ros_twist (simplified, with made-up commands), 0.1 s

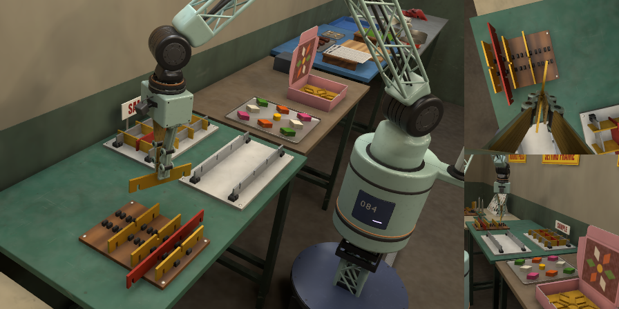R 670 -496 958, 2 -1 -100, -36 -93 0, 5. Base. Camera 1462 109 1635, -76 -39 -52, -51 85 12

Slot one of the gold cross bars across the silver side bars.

twist: {linear: {x: -0.242, y: 0.036, z: 0.003}, angular: {x: 0.00, y: 0.00, z: -0.57}}
gripper: {position: 0.000}
cmd_vel: {linear: {x: 0.000, y: 0.000}, angular: {z: 0.00}}
